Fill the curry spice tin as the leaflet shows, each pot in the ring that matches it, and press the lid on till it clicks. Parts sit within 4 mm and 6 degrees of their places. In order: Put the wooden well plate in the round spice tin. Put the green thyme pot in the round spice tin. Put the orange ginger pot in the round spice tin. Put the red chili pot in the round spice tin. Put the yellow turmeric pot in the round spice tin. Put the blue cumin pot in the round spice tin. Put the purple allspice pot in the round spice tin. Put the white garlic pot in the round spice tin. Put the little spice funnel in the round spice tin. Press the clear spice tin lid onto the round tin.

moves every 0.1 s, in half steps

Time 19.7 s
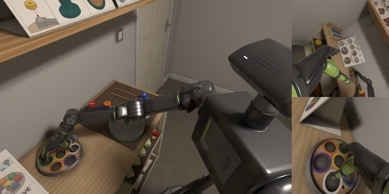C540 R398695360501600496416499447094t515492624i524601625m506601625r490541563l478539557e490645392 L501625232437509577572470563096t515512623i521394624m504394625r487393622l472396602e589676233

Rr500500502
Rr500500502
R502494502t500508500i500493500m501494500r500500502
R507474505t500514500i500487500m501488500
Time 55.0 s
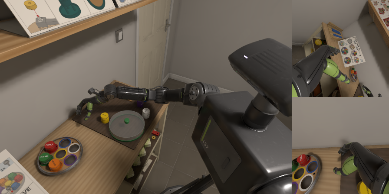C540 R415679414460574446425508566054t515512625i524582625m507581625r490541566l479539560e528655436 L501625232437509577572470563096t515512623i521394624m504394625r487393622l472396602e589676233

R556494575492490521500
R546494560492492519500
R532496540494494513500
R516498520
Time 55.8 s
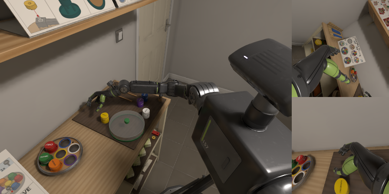C540 R425678428453564439421500561054t515512625i524582625m507581625r490541566l479539560e544650445 L500625232437509577572470563096t515512623i521394624m504394625r487393622l472396602e589676233

R504498496
R517498494500506498500
R531498491502514496500
R549498490505522494500
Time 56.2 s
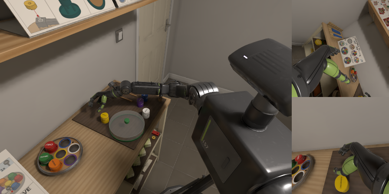C540 R429678427451566442424501565054t515512625i524582625m507581625r490541566l479539560e547652444 L500625232437509577572470563096t515512623i521394624m504394625r487393622l472396602e589676233

R564496487507528495500
R568496486507530493500
R566498487505530493500
R551498490505524494500
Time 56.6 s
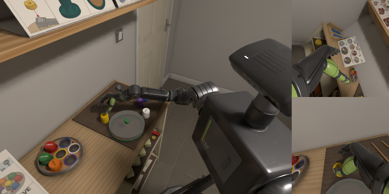C540 R443677425443570457440501580054t515512625i524582625m507581625r490541566l479539560e558662438 L501625232437509577572470563096t515512623i521394624m504394625r487393622l472396602e589676233

R535498492504516496500
R519498494
hold
R500500500
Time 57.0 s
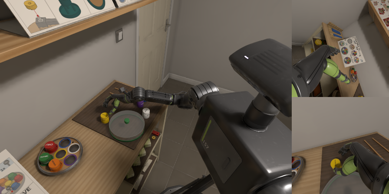C540 R447677424441572463446500584054t515512625i524582625m507581625r490541566l479539560e561665435 L501625232437509577572470563096t515512623i521394624m504394625r487393622l472396602e589676233

hold
R500498500500500500500
hold
R500500498
hold
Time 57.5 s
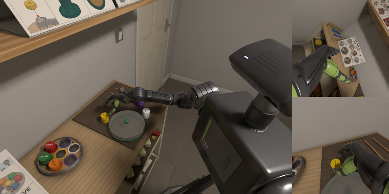C540 R447677424441572463446500584054t515512625i524582625m507581625r490541566l479539560e561665435 L501625232437509577572470563096t515512623i521394624m504394625r487393622l472396602e589676233

hold
hold
R489518493
R479538486
R479546486e488514483
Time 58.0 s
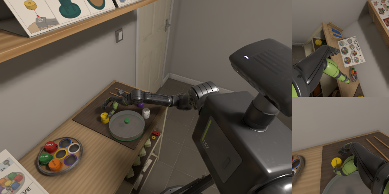C540 R445682423442572463446500584054t515512625i524582625m507581625r490541566l479539560e559667433 L501625232437509577572470563096t515512623i521394624m504394625r487393622l472396602e589676233

R485544490
R493526495
hold
hold
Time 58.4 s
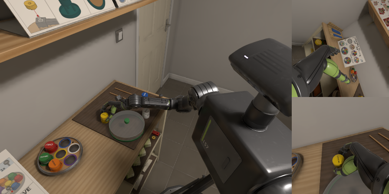C540 R443688421441572463446500584054t515512625i524582625m507581625r490541566l479539560e559669430 L501625232437509577572470563096t515512623i521394624m504394625r487393622l472396602e589676233

hold
R500498500
Rt500506500i500494500m500495500
Rt500510500i500490500
Rt500505500i500495500m500495500
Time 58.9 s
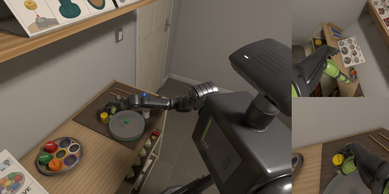C540 R443688421441572463446500584043t515518625i524576626m507577625r490541566l479539560e559669430 L501625232437509577572470563096t515512623i521394624m504394625r487393622l472396602e589676233

Rt500504500i500495500m500495500
Rt500501500i500498500m500499500
Rt501508499i499495499m500497499r500500499l500500499
Rt501515497i499493498m500495498r500500497l500500497
Rt501519496i499491498m500493498l501500497
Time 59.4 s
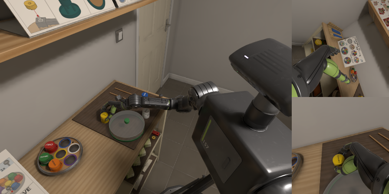C540 R443688421442572463446500584041t515519625i524574625m507575625r490541564l479539558e559669430 L501625232437509577572470563096t515512623i521394624m504394625r487393622l472396602e589676233

R500494498r500500497
R495476491t501518496i499490498m499492498r500500497l501501497
R486458480500502500500
R467460454r500500497
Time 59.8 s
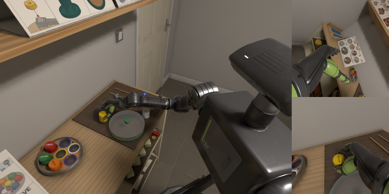C540 R440682418441572463447500585040t514520624i524574625m506575625r490541561l479540555e556669430 L501625232437509577572470563096t515512623i521394624m504394625r487393622l472396602e589676233

R450472428500504500500r500500497l500500498
R439484417
R435492412500504500500e416516442
R437494412500504500500r500501498l500501498e419512436
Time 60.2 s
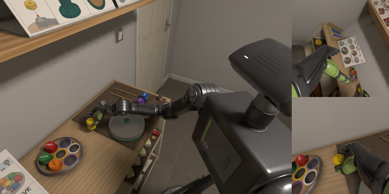C540 R426680399440572465449500586040t514520624i524574625m506575625r490540558l479540553e538673420 L500625232437509577572470563096t515512623i521394624m504394625r487393622l472396602e589676233

R439492413500504500500e422508429
R439494413500504500500e426502425
R439494413500504500500r499501499l500501499e428496423
R439494415500504500500e434488424
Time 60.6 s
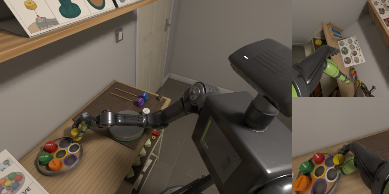C540 R412679380440572467452500588040t514520624i524574625m506575625r490542557l478541551e521674403 L500625232437509577572470563096t515512623i521394624m504394625r487393622l472396602e589676233

R443492417500504500500
R455492435
R469496454498502502500
R484496478
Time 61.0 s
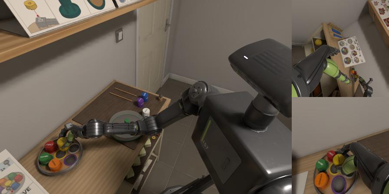C540 R403678366439572468454500589040t514520624i524574625m506575625r490542556l478541551e511670390 L500625231437509577572470563096t515512623i521394624m504394625r487393622l472396602e589676233

R499496494500500500500
R504498502
hold
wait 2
R502498504
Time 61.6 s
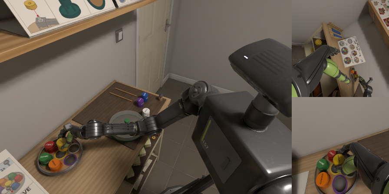C540 R403678366439572468453500589040t514520624i524574625m506575625r490542556l478541551e510670389 L501625232437509577572470563096t515512623i521394624m504394625r487393622l472396602e589676233

R501498506
hold
hold
hold
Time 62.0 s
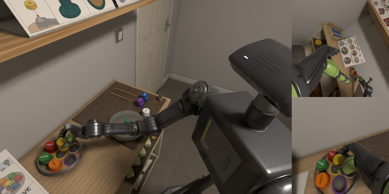C540 R403678367439572468453500589040t514520624i524574625m506575625r490542556l478541551e510670389 L501625232437509577572470563096t515512623i521394624m504394625r487393622l472396602e589676233

R492504485497500506500
R481508470495500509500
R485516474495500511500
R495520487494500513500
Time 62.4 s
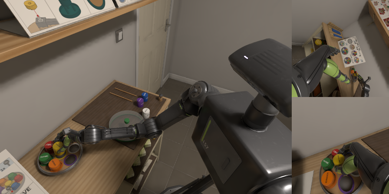C540 R399681362434567466453499588040t514520624i524574625m506575625r490542556l478541551e510670386 L500625231437509577572470563096t515512623i521394624m504394625r487393622l472396602e589676233

R504524498494500513500
R508520503495500511500
R507512505498500504500
R506506505502500496500
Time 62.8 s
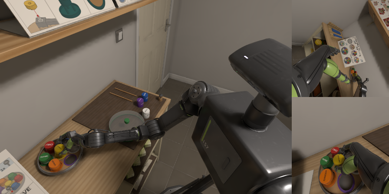C540 R400685362431562464453499588040t514520624i524574625m506575625r490542556l478541551e514673386 L501625232437509577572470563096t515512623i521394624m504394625r487393622l472396602e589676233

R500506500505500489500
R494510497508500483500
R492510497508500483500
R494510497506500487500e478484496
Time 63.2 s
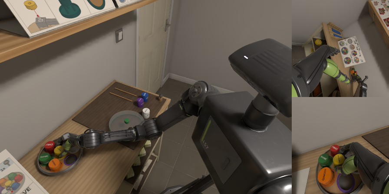C540 R399688361438572468453500588040t514520624i524574625m506575625r490542556l478541551e510670384 L500625231437509577572470563096t515512623i521394624m504394625r487393622l472396602e589676233

R500506500
hold
R504498502500500500500
R502498502
